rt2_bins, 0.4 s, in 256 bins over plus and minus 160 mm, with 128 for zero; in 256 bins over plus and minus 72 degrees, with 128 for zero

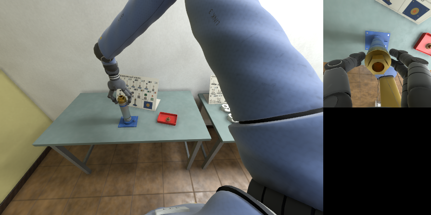R 806 78 225, 0 -1 -100, -21 -98 1, 63, tips 0 -43 176, 15 42 178, -15 42 178. Base. Head -16 41. Camera 138 -26 705, 72 -21 -66, -28 -96 0

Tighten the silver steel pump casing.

0 127 128 128 128 128 210 149 128 128 128 128 128 128 128 128 128 128 128 128 128 128
